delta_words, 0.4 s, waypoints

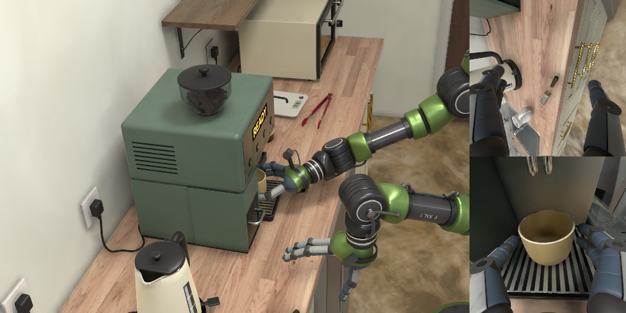R -19 1022 1371, -95 26 18, 19 0 98, 92, tips 0 -55 145, 12 54 147, -12 54 147. L 105 977 982, -59 78 21, 73 63 -26, 126, tips 0 75 145, 12 -74 147, -12 -74 147. Camera 1077, -4 56 83, 100 7 0

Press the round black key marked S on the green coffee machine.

R right 44 up 20 near 9 open 1t500500500i500500500m500500500 L right 1
